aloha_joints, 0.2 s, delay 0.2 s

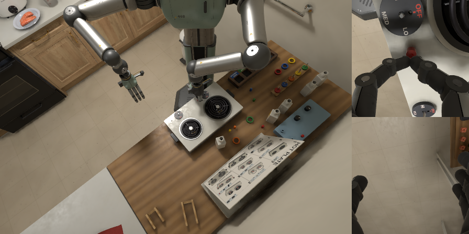R joints 94 71 -110 125 -75 -8 105, 388 -343 183, 0 0 -100, 78 62 0, 115, tips 0 -67 145, 23 66 147, 0 66 147, -23 66 147. L joints 89 11 -119 113 -63 -12 39, 369 30 105, 0 0 -100, 87 50 0, 0, tips 0 8 144, 23 -103 128, 0 -7 145, -23 -104 128. Torso joints 913. Base. Camera 964 122 1204, -38 -17 -91, -13 98 -13
[1.554, 0.191, -2.083, 1.968, -1.097, -0.214, 0.680, 0.00, 0.000, 0.008, 0.144, 0.023, -0.103, 0.128, 0.000, -0.007, 0.145, -0.023, -0.104, 0.128, 1.644, 1.233, -1.928, 2.185, -1.317, -0.147, 1.826, 0.91, 0.000, -0.067, 0.145, 0.023, 0.066, 0.147, 0.000, 0.066, 0.147, -0.023, 0.066, 0.147, 0.913, 0.000, 0.000, 0.000]

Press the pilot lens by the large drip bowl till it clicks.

[1.524, 0.187, -2.102, 1.939, -1.078, -0.235, 0.656, 0.00, 0.000, 0.006, 0.143, 0.023, -0.104, 0.128, 0.000, -0.005, 0.144, -0.023, -0.104, 0.128, 1.644, 1.233, -1.928, 2.184, -1.316, -0.147, 1.825, 0.91, 0.000, -0.067, 0.145, 0.023, 0.065, 0.147, 0.000, 0.066, 0.147, -0.023, 0.065, 0.147, 0.913, 0.000, 0.000, 0.000]
